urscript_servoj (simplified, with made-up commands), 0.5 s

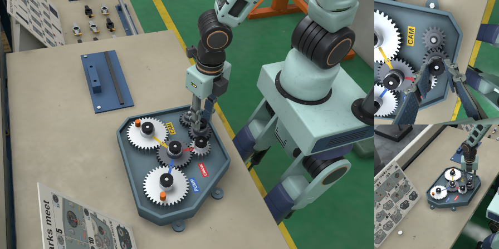R joints -12 9 -20 145 6 26 -127, 299 -32 101, 0 0 -100, -91 -41 1, 31. Torso joints 405. Base. Camera 605 551 828, -27 -60 -75, -94 34 7
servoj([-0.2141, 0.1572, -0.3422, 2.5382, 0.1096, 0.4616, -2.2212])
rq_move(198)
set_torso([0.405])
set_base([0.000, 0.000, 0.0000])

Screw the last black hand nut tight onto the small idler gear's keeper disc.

rq_move(221)
